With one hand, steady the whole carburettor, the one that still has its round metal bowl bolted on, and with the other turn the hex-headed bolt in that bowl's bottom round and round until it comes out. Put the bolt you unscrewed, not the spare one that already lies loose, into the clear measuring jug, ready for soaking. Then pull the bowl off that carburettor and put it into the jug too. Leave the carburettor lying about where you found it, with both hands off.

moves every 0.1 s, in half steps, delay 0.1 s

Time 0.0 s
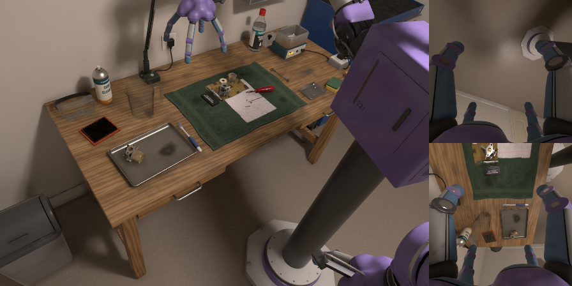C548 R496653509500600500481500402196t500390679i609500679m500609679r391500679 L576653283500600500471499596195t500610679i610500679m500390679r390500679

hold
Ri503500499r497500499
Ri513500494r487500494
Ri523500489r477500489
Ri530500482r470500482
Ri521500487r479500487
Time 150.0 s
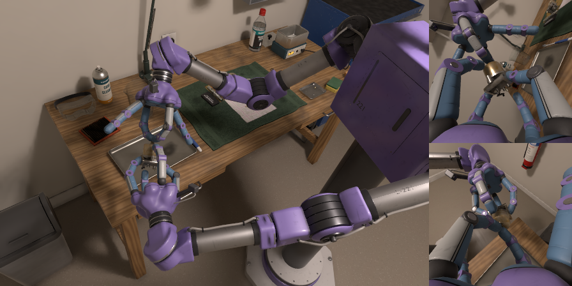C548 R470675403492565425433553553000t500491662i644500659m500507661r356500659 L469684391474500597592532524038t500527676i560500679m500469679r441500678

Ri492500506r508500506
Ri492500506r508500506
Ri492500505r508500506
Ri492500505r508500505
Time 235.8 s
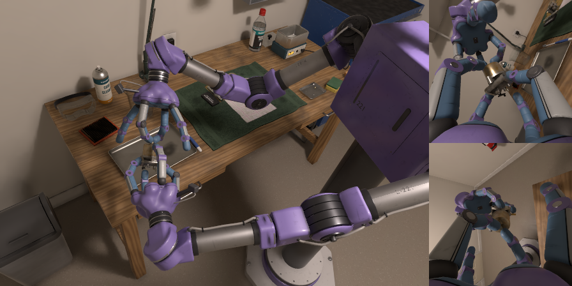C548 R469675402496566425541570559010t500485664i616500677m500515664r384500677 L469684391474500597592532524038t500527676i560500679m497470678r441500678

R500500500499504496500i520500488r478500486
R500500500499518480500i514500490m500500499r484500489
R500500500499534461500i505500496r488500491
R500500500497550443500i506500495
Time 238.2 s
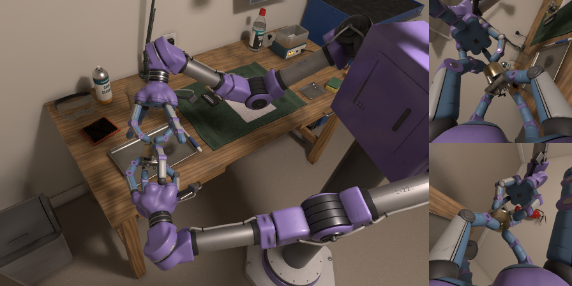C548 R469676402496566425417456466014t500483663i646500658m500517663r357500660 L469684391474500597592532524038t500527676i560500679m497470678r441500678

R500500500496564427500
R500500502496564427500
R500500500496564427500
R500500500496564427500
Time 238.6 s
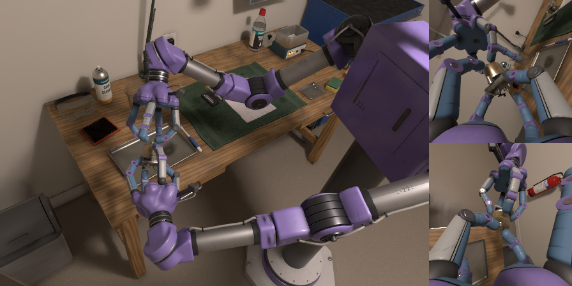C548 R469676402496566425401507512014t500483663i646500658m500517663r357500660 L469684391474500597592532524038t500527676i560500679m497470678r441500678

R500500500496562427500
R500500500498556435500
R500500500498548447500
R500500500498532466500
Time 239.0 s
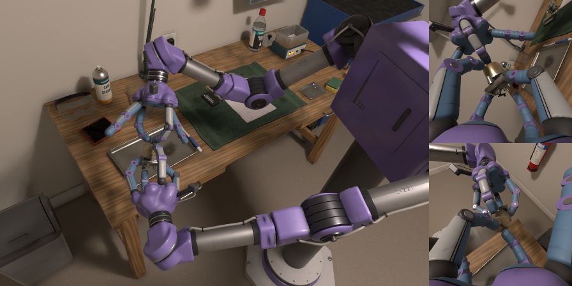C548 R469676402496566425431552549014t500483663i646500658m500517663r357500660 L469684391474500597592532524038t500527676i560500679m497470678r441500678

hold
R500500500
hold
hold
R502498500
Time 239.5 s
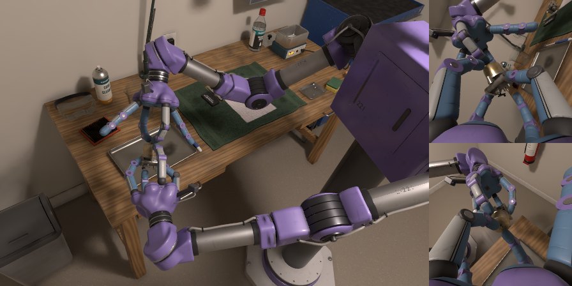C548 R469676402496566425442559555014t500483663i646500658m500517663r357500660 L469684391474500597592532524038t500527676i560500679m497470678r441500678

R502498500502502500500
hold
hold
Rt500505500m500495500r497500498
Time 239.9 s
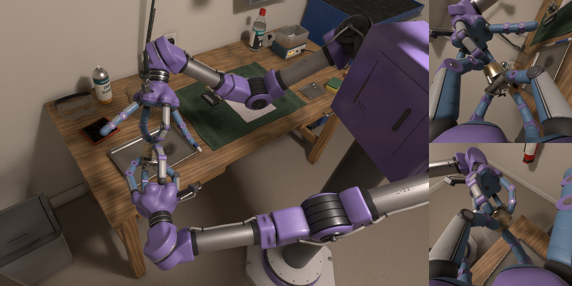C548 R469675402495567426442559556014t500483663i646500658m500517663r357500660 L469684391474500597592532524038t500527676i560500679m497470678r441500678

hold
Rt500505500m500495500
Rt500505500m500495500
Rt500505500m500495500
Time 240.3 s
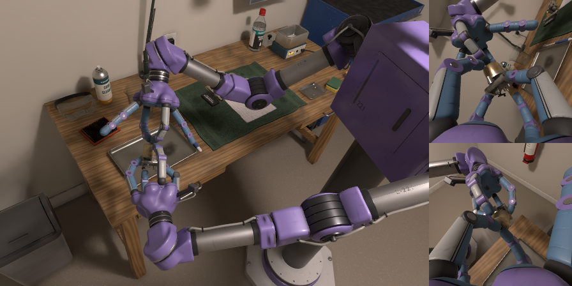C548 R469675402495567426442559556004t500489663i646500658m500512663r354500658 L469684391474500597592532524038t500527676i560500679m497470678r441500678

Rt500504497m500493495r501500501
Rt500512487i495500504m500480481r506500505
Rt500520478i493500506m500470467r508500506
Rt500523476i492500506m500467463r508500506
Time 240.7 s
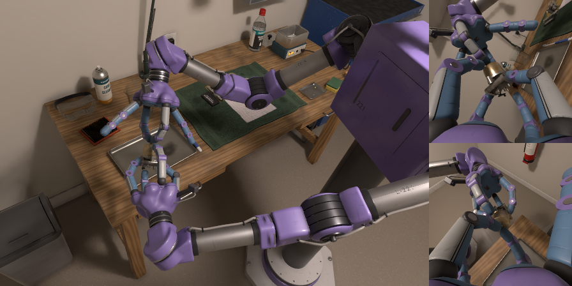C548 R469675402495567426442559556003t500489664i643500660m500511664r358500660 L469684391474500597592532524038t500527676i560500679m497470678r441500678

Rt500524477i492500506m500466464r508500506
Ri492500506r508500505
Ri492500505r508500505
Ri492500505m500466463r508500505
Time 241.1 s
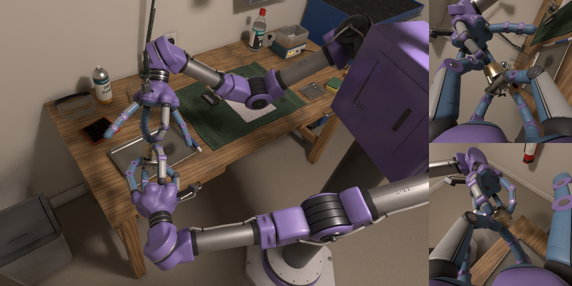C548 R469675402495567426442559556003t500489664i633500668m500512664r368500668 L469684391474500597592532524038t500527676i560500679m497470678r441500678

Ri492500505r508500504
R500500498500494508500i492500505r508500504
R500500498500484518500i491500505r506500504
R502500500502474528500
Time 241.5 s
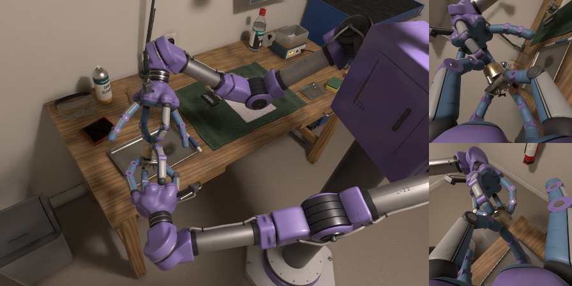C548 R469675402495566425438556554003t500489664i623500674m500512664r378500673 L469684391474500597592532524038t500527676i560500679m496470678r441500678

R500500500502468534500i496500502r505500503
R500500498502462543500i497500501r506500503
R500500500504454552500
R500500500504446561500
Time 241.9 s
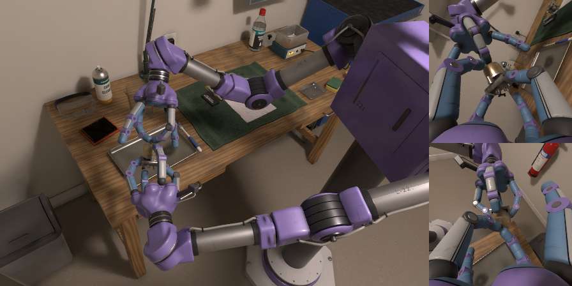C548 R469675402495566425413534536003t500490664i617500677m500512664r383500677 L469684391474500597592532524038t500527676i560500679m497470678r441500678

R500500500505440567500
R500500498504436571500
R500500498504434573500
R500500500504436573500
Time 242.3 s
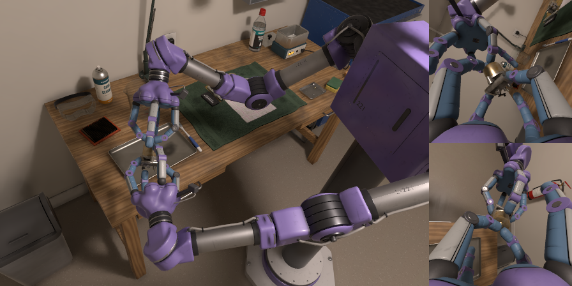C548 R469675402496566425401485493003t500489664i616500677m500512664r384500677 L469684391474500597592532524038t500527676i560500679m497469678r441500678

R500500500504436573500
R500500500504436573500
R500500498504434573500
R500500498504434573500
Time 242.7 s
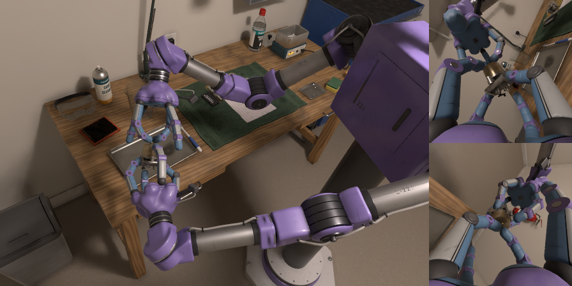C548 R469675402495566425437440451003t500489664i616500677m500512664r384500677 L469684391474500597592532524038t500527676i560500679m497470678r441500678

R502500498504436573500
R502500500504436573500
R500500500504436573500
R500500498504436573500
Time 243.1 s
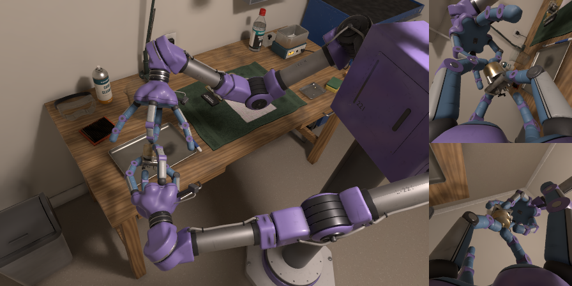C548 R469675402495567425504426433003t500489664i616500677m500512664r384500677 L469684391474500597592532524038t500527676i560500679m497470678r441500678

R500500498504436573500
R500500500504434573500
R500500500504434573500
R500500500504436573500
